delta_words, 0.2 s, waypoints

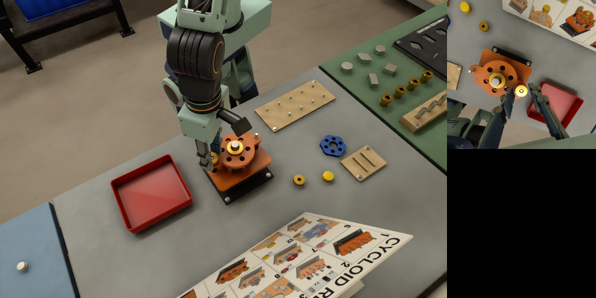R -50 546 329, 0 100 -1, -37 -1 -93, 38. Base. Camera 682, -3 85 53, 100 4 0

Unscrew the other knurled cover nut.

R right 0 cw 25
